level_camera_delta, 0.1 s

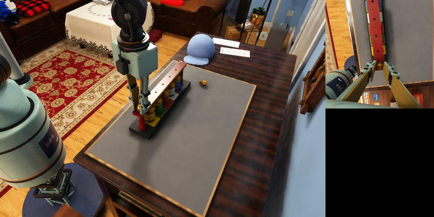R -81 543 557, 0 100 0, 73 0 -69, 28. Camera 707, 0 71 70, 100 0 0

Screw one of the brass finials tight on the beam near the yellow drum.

R500500500500502500514
